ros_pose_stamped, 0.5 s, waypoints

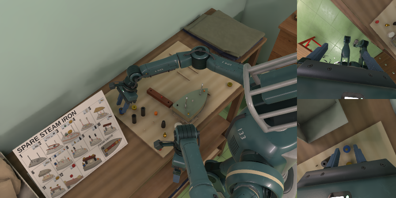R 656 -125 65, 25 27 -93, 74 -67 0, 43. L 299 186 266, 0 0 -100, 0 -100 0, 110. Base. Camera 245 739 1361, 18 -58 -79, -95 -31 0
right_pose: {position: {x: 0.6555, y: -0.1254, z: 0.0648}, orientation: {x: -0.897, y: -0.399, z: -0.172, w: 0.076}}
right_gripper: {position: 0.0428}
left_pose: {position: {x: 0.2994, y: 0.1864, z: 0.2656}, orientation: {x: -1.000, y: -0.001, z: 0.000, w: 0.000}}
left_gripper: {position: 0.1100}
base: {forward: 0.0000, left: 0.0000, turn_left: 0.000}

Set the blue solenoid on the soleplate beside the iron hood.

right_pose: {position: {x: 0.6554, y: -0.1256, z: 0.0427}, orientation: {x: -0.897, y: -0.402, z: -0.170, w: 0.077}}
right_gripper: {position: 0.0002}
left_pose: {position: {x: 0.2995, y: 0.1865, z: 0.2656}, orientation: {x: -1.000, y: -0.001, z: 0.000, w: 0.000}}
